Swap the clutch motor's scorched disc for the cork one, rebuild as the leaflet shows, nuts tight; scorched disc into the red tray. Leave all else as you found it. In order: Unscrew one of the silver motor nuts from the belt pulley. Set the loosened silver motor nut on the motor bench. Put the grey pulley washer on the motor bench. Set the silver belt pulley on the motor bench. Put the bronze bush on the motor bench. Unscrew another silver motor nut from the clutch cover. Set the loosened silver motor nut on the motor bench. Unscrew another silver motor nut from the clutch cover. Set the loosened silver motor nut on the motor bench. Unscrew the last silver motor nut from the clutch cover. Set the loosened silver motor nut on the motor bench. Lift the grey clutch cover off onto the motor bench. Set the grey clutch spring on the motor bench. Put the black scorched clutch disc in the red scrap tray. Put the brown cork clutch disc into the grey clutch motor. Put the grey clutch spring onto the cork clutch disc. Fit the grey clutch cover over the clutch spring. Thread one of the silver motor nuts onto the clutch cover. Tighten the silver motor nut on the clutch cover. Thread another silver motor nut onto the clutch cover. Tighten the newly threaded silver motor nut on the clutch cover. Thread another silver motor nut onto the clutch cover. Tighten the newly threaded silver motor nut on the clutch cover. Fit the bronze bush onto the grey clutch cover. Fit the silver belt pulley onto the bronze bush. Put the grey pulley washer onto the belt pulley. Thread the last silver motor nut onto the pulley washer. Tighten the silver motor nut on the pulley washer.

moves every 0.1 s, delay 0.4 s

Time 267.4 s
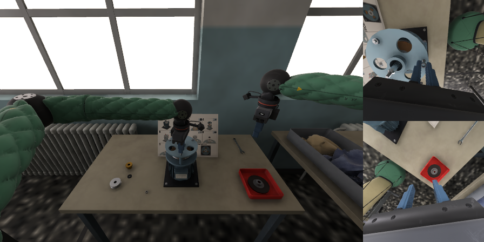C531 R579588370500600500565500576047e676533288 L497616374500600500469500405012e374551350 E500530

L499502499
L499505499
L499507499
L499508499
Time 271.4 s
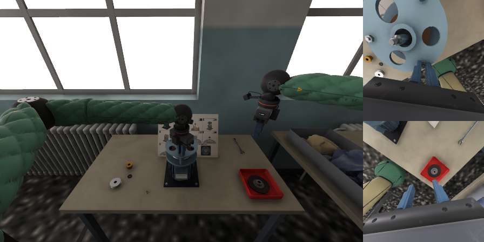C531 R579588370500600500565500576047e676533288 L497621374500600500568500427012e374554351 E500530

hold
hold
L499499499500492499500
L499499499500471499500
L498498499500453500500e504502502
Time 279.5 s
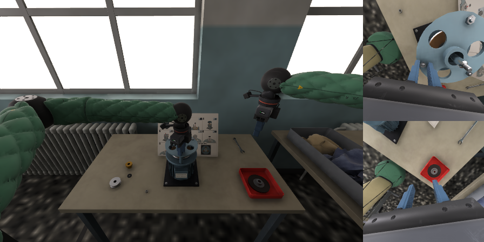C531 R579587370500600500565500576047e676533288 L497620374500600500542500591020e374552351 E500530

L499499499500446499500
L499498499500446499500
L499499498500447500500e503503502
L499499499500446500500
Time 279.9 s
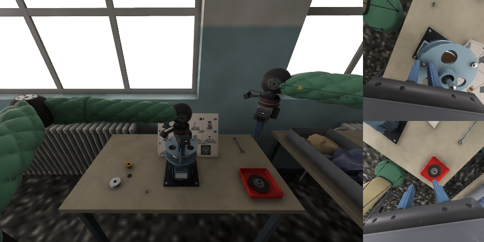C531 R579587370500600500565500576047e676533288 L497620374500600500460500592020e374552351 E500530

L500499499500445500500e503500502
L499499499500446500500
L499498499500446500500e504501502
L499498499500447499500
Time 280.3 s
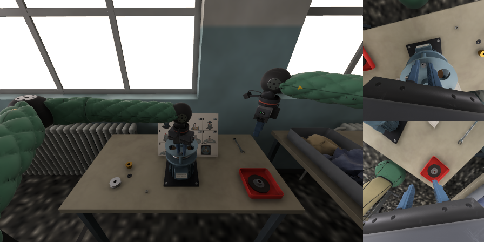C531 R579587370500600500565500576047e676533288 L497620374500600500406500534020e374551351 E500530

L499498499500445499500e502500501
L499499498500446500480
L499499499500463500500
L499499499500484500500
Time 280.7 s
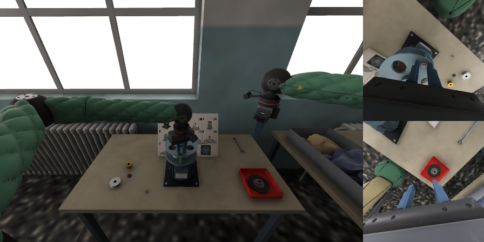C531 R579587370500600500565500576047e676533288 L497620374500600500412499453020e374551351 E500530

hold
L499498500501501500500
L499498500501517500500
L499498500501539500500e504503502
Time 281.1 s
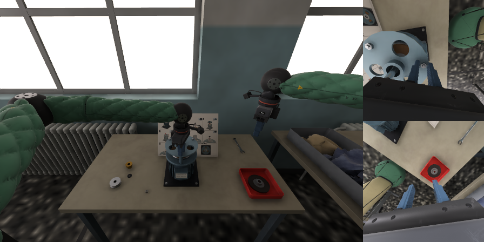C531 R579587370500600500565500576047e676533288 L497620374500600500466500406019e374550351 E500530

L499498500500551500500
L499498500500554500500e504502502
L499498500501556500500
L500498500501556500500
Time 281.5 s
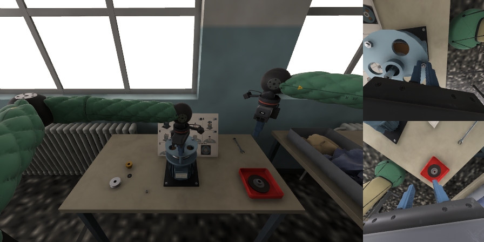C531 R579587370500600500565500576047e676533288 L497620374500600500459500409012e374550351 E500530

L500498500500555500500e503503502
L500498500500555499500
L500498500500556499500e501502501
L500498500501556500500
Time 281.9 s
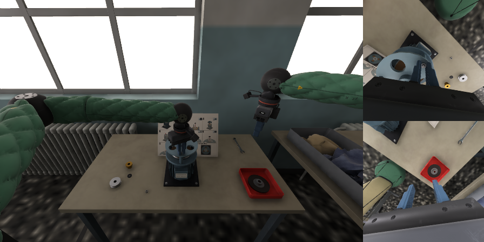C531 R579587370500600500565500576047e676533289 L497620374500600500410499456012e374551351 E500530

L500498500501555500500
L500498500500556499500e504506502
L500498500500555499500
L500498500501556499500e502502501
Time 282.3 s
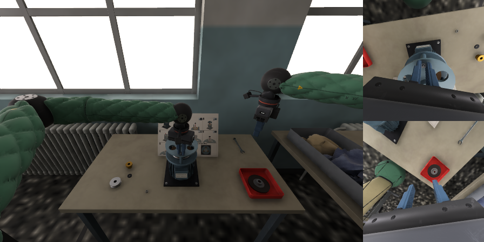C531 R579587370500600500565500576047e676533288 L497620374500600499407500536012e374551351 E500530

L501498500501555499500
L501498499500555500500
L501498499500555500500e503502502
L501498499500556499500
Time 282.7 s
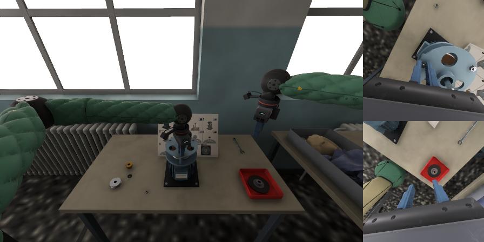C531 R579588370500600500565500576047e676533288 L497621374500600499474501597012e374553351 E500530

L500498499500556499500
L500498499500556499500e501502501
L500498499500555499500
L500498499501555499500
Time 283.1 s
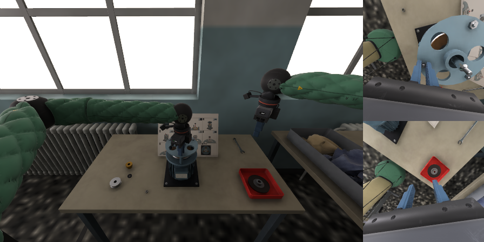C531 R579587370500600500565500576047e676533288 L497620374499600499553501585012e374552351 E500530

L500498499500555499500e504505502
L500498499500554500500
L500498499500555500500e503503502
L500498499500543499500
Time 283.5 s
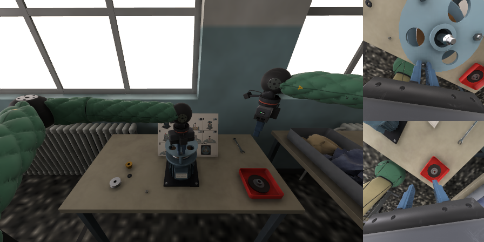C531 R579587370500600500565500576047e676533288 L497620374499600499599501517012e374552351 E500530

L500498499500521499500
hold
hold
L499498499501500500510
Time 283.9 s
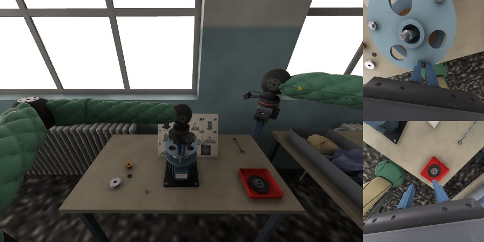C531 R579587370500600500565500576047e676533288 L497621374499600500579500439012e374553351 E500530

L499498499501500500508
hold
hold
L499499499500496500500
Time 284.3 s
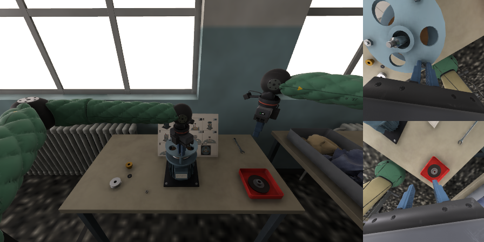C531 R579587370500600500565500576047e676533288 L497621374500600499566500425012e374554351 E500530

L499499499500476500500e504502502
L499499499500456499500
L499498499500447499500e502501501
L499498498500445500500
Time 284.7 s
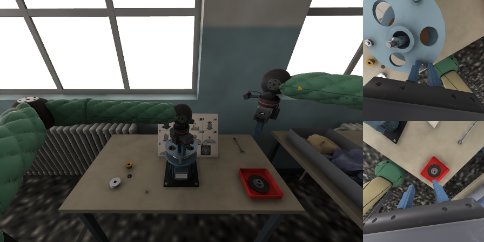C531 R579587370500600500565500576047e676533288 L497621374500600500566500425020e374553351 E500530

L499499498500445500500
L499499499500445500500e504502502
L499499500500445500500
L500498499500445500500e503502502
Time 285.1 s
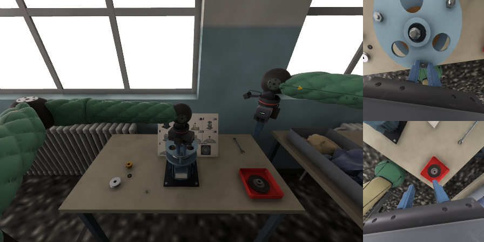C531 R579587370500600500565500576047e676533288 L497620374500600500592500462020e374553351 E500530

L499499498500445500500
L499498499500446500500e504500502
L499499499500445499500
L499498499500445500500
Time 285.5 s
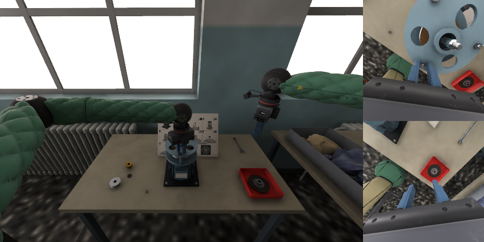C531 R579587370500600500565500576047e676533288 L497620374500600500586500552020e374552351 E500530

L499499499500445500500e504501502
L500499499500446500500
L499499499500445500500
L499499499500445500500e504502502
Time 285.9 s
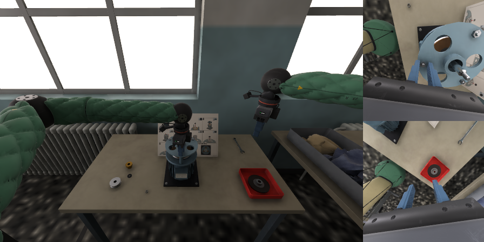C531 R579587370500600500565500576047e676533288 L497620374500600500529500596020e374552351 E500530

L499498499500445500500
L499498498500446500500e504501502
L499499498501445499500
L499499499501450499480e502501501
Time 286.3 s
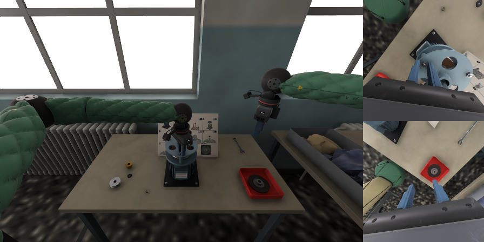C531 R579587370500600500565500576047e676533288 L497620374500600500439500580020e374552351 E500530

L498499499500468500500
L499498499500489500500
L500498499
L500498499500504500500
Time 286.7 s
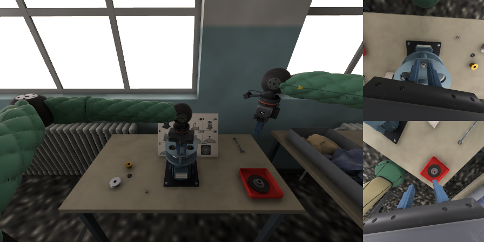C531 R579587370500600500565500576047e676533288 L497620374500600500400500508020e374551351 E500530

L500498499500523500500
L500498499500544500500
L500498499500553499500e501504501
L500498499500555499500
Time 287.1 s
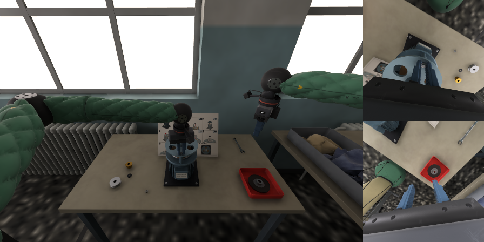C531 R579587370500600500565500576047e676533288 L497620374500600500402500479012e374550351 E500530

L500498499500554500500
L500498499500554500500e503504502
L500498499500554500500
L500498499500554500500e503504502
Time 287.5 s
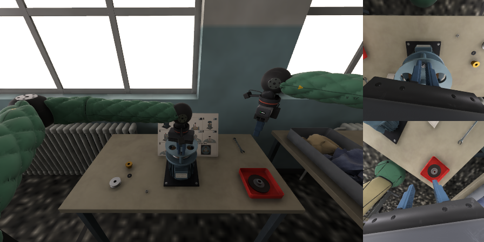C531 R579587370500600500565500576047e676533288 L497620374500600500403500523012e374551351 E500530

L499498499500555500500
L499498499500554499500e502503501
L499498499500554499500
L499498500500553500500e504501502
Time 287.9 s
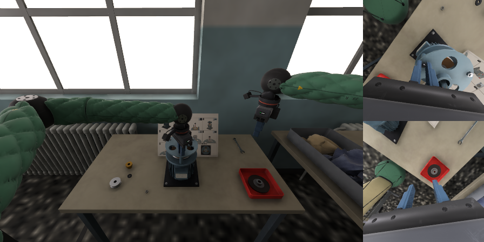C531 R579587370500600500565500576047e676533288 L497621374500600500459500591012e374552351 E500530

L500498500501553500500
L500498500501553500500
L500498500501553500500e504502502
L500498500500553499500
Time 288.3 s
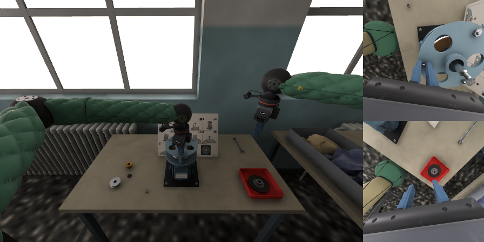C531 R579587370500600500565500576047e676533288 L497621374500600499540501591012e374553351 E500530

L500498500500553499500
L500498500501553500500e503503502
L500498500501550500500
L500498499500530499500
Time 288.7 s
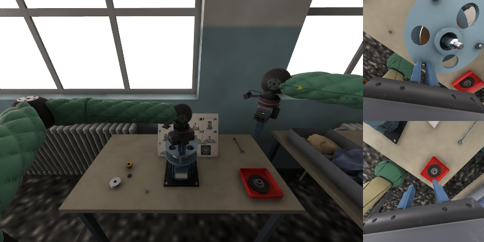C531 R579587370500600500565500576047e676533288 L497620374499600500594501533012e374552351 E500530

L499498498500510499500
L499498498
hold
L499498498500500500512
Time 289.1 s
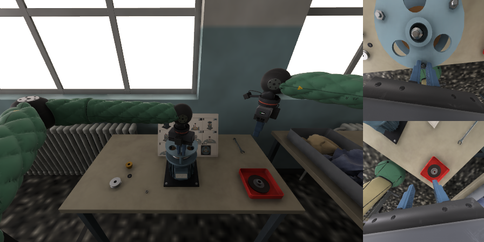C531 R579587370500600500565500576047e676533288 L497621374499600500590501457014e375553351 E500530

hold
hold
hold
L499496499500498500500
L497485500500492500500
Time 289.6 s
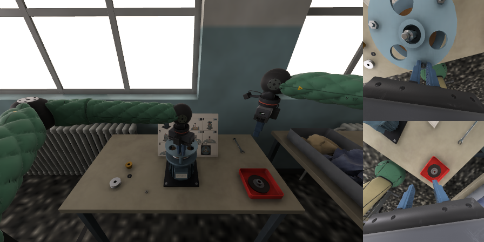C531 R579587370500600500565500576047e676533288 L497621374500600500586500449014e374553351 E500530

L491475502500484500529e496487497
L474476508500470500500e481487489
L455483513500458500500e468494481
L444492517500454500500e461500476
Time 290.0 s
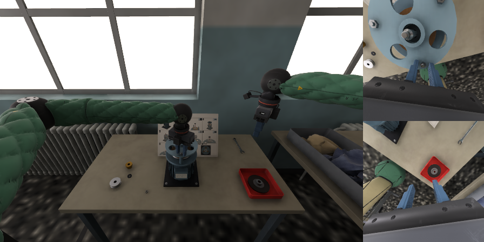C531 R579587370500600500565500576047e676533288 L497620374500600500587500450026e374553351 E500530

L439500519500454500500e462503474
L437504521500453500500e462505472
L438506520500452500500e465506472
L439509520500452500500e468509473
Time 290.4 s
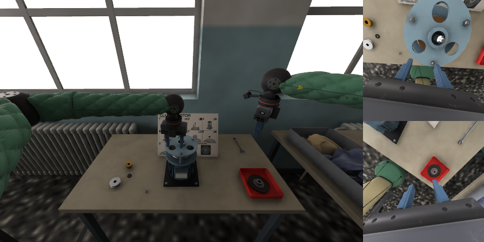C531 R579587370500600500565500576047e675533288 L486611378500600500600500492055e364547345 E500530

L441513519500454500500e474510476
L441519519500454501500e476513477
L444526518500454501500e480516480
L449533516500454500500e484515483
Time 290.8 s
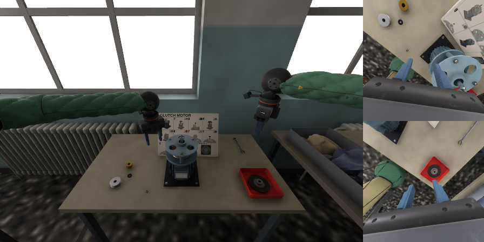C531 R579587370500600500565500576047e676533288 L464612386500600500585500552055e347548332 E500530

L454541514501454500500e489518488
L462549511500453501500e494523493
L471553509500454500500e500522500
Re496503507 L481558506501456500500
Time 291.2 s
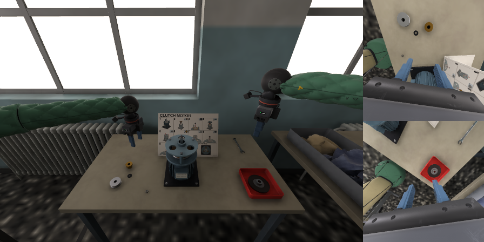C531 R580587370500600500565500576047e677533288 L435622396500600499521501598055e334554320 E500530

L488557503501461501500
L496544501501479500500
L499533499500494500500
L500516499
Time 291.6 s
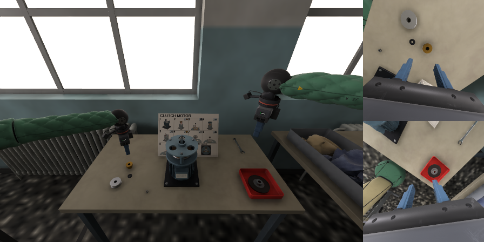C531 R580586370500600500565500576047e677533288 L418643402501600499452501588055e330561315 E500530

hold
hold
hold
hold
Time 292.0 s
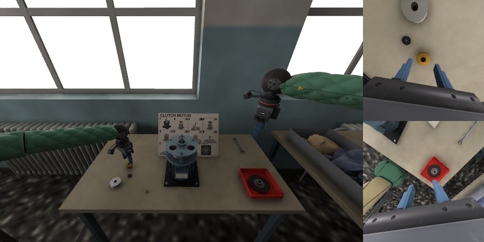C531 R580587370500600500565500576047e677533288 L415664403500600500423500564055e332569316 E500530

L500500499
L500511499
L500521499
L500516499
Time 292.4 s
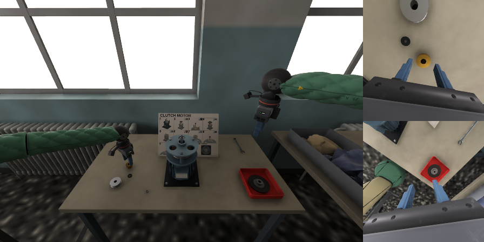C531 R580587370500600500565500576047e677533288 L415666403500600500424500564055e332570316 E500530

L500507499500500500460
L500500499501500500460
L500498499501500500460
L500498499500500500490
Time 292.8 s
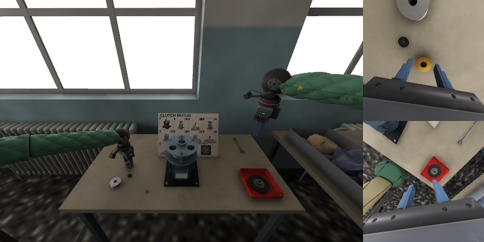C531 R580587370500600500565500576047e677533288 L415672403500600499424500565055e332572317 E500530

L500498500500500500490
L500498500500500500490
L500498499
hold
